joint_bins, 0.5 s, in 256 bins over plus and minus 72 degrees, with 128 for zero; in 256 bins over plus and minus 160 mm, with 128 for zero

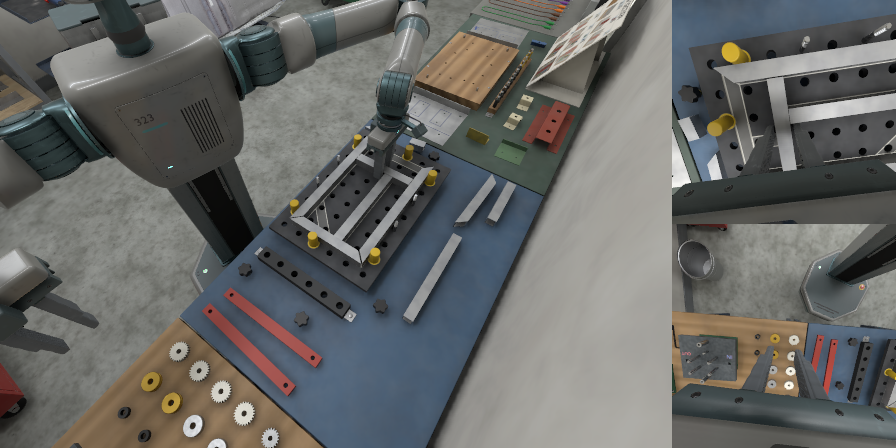R joints 107 63 -77 128 -66 106 -124, 425 -314 257, 0 0 -100, -24 97 0, 38. L joints 104 88 -108 141 87 -87 -109, 345 417 60, 0 -1 -100, 30 -95 0, 36. Torso joints 671. Base. Camera 771 -50 755, -44 30 -85, 60 80 -2

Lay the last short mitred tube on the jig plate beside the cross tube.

128 128 128 128 128 128 128 75 138 121 143 118 148 112 138 71 128 128 128 128
